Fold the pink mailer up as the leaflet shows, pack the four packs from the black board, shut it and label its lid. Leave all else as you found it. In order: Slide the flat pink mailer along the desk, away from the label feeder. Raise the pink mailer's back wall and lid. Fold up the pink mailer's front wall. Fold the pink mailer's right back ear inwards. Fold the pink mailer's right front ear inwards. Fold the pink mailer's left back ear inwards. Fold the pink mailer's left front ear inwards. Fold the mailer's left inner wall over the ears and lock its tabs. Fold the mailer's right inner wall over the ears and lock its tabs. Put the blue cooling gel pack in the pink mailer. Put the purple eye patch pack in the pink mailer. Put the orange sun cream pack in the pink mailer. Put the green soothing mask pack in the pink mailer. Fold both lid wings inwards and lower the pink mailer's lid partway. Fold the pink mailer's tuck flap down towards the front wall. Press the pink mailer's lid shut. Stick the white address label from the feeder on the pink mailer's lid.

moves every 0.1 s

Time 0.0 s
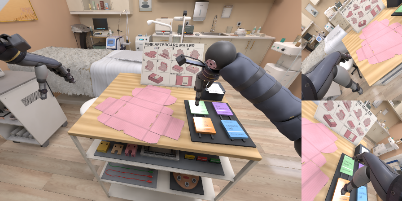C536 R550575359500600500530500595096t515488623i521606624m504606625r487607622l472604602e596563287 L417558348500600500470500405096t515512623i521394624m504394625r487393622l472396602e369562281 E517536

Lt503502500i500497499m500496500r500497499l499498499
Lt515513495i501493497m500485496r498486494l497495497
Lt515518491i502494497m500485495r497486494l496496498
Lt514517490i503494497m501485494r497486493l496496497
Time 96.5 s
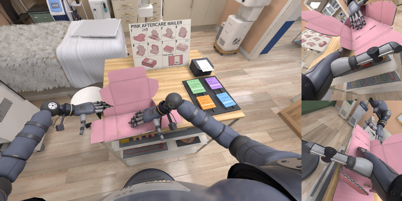C554 R500656321503600503400503495096t622502532i527645595m504658595r482645597l460623585e585621279 L421661335517598508410519461096t622499531i527357597m504347602r482355598l461377585e384610248 E492554

Ri500491509r501491509
Ri500492509m500490512r501492509
Ri500494507m500492510r501493508 L498501501
Ri500495506m500494508r502493508 L492498496m499501501
Rm500493509r502492509 L485495490500501500500
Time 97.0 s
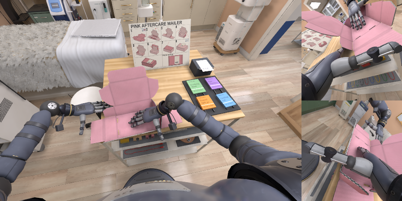C554 R500657320503600503400504495096t622502532i527645594m505659594r482646596l460623585e585621279 L420660334517598508410519461096t622499531i527357597m504347602r482355598l461377585e383609247 E492554

Rr502490510 L487491482500503500500
Rr501491510 L497487476499505500500
Ri499494508m499492511 L509486476499507500500i500499499m501499499
Rm499491511r500491510 L518488478499508499500
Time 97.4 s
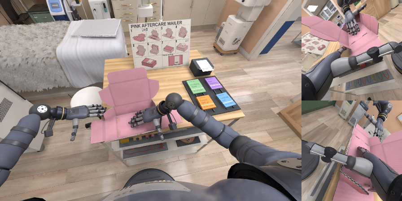C554 R500657321504600503400504495096t622502532i527646594m505659594r483647596l460623585e585621279 L419655325517598507407518467096t622499531i526357598m504347602r482355598l461377585e378606240 E492554

Ri498491510m499489513r500492509 L523490479500507499500i501498498
Ri499495506m498489513r499493507 L524493480500505499500i503497497
Ri499497503r500495506 L527498485499504500500i504498497
Rm499489513r500495505 L530503491499504500500i501501500
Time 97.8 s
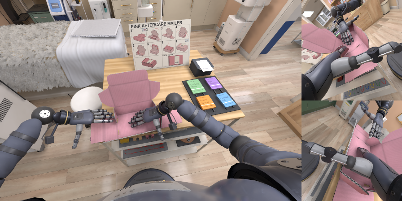C554 R500657320503600503400504495096t622502532i526646595m504659595r482646596l460623585e585621279 L428651316518598506405519474096t622499531i528354595m504347602r482355598l461377585e377605235 E492554

Ri501497504m500489513r501494506 L530507501500503499500i499500500m502499499
Ri501493507m501489513r502495505 L525508509500502499500i499497496
Ri502492509m502489513r503492509 L514506509i499496495m500499499
Rr503491510 L504503505i500498497m499500500r500499499
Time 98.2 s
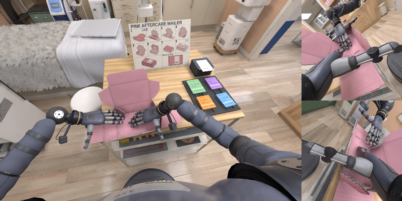C554 R500657320504600503400504495096t622502532i527646593m505659594r482647595l460623585e585621279 L440654316518598505404519478096t622499531i527355595m506346601r483355598l461377585e381609238 E492554

Ri501490511r502492509
Ri500490511m500489513r501492509 L497501500i500501502r499499499
Ri499490511m499490512r500492509 L485501489499497500500i499502503r499500499
Ri498490511m498490512r499492509 L470501476499493500500r498500499
